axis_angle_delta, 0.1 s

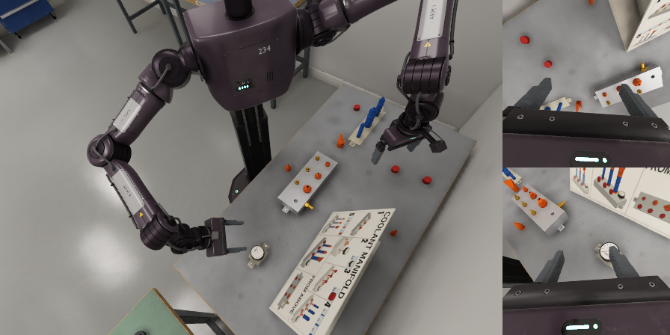R 477 -202 1016, 2 74 -68, 96 -20 -19, 72. L 443 319 1154, 0 0 -100, 0 -100 0, 110. Base. Camera 749 -150 1848, -52 6 -85, 31 94 -12

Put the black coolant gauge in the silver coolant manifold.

right position: 1.2 1.7 -2.5; rotation: -0.54 -0.35 0.77 23.5
left position: 0.0 0.1 0.0; rotation: -0.93 0.36 -0.04 0.1
base: 0.0 0.0 0.0
